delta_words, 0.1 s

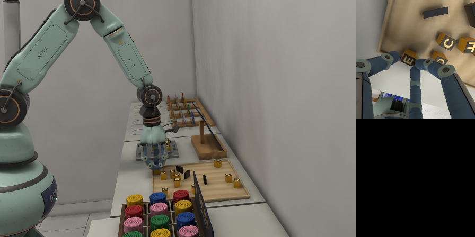R -108 485 1217, 1 100 0, -1 0 -100, 20, tips 0 -37 146, 7 4 147, -8 4 147. Base. Camera 1326, -2 25 97, 100 6 0

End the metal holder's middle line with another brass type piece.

R down 9 tipaway 0 close 1t500500500i499500500m501499499 B500500500
